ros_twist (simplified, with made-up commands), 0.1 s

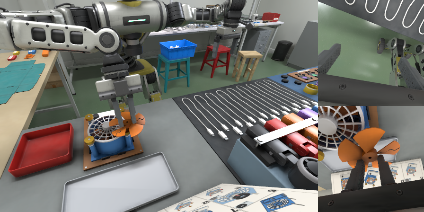R 463 -186 928, 42 -3 -91, 8 100 0, 25. L 266 381 972, 0 0 -100, 0 -100 0, 110. Base. Camera 789 -259 1223, -70 38 -60, 47 88 0

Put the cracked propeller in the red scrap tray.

right_twist: {linear: {x: -0.110, y: -0.233, z: 0.011}, angular: {x: -0.01, y: 0.00, z: -0.22}}
right_gripper: {position: 0.000}
left_twist: {linear: {x: 0.000, y: 0.000, z: 0.000}, angular: {x: 0.00, y: 0.00, z: 0.00}}
left_gripper: {position: 0.110}
cmd_vel: {linear: {x: 0.000, y: 0.000}, angular: {z: 0.00}}
